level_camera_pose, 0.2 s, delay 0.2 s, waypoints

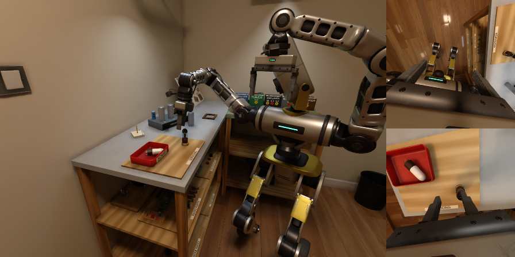R -60 287 763, -15 99 -1, 25 5 97, 48. L 256 108 579, 0 100 0, -75 0 66, 110. Base. Camera 408, 0 37 93, 100 1 0
R485572441485599499525505597048 L564527395500600500425500566110 B500500500

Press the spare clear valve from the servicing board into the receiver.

R491571446499600499532501595048
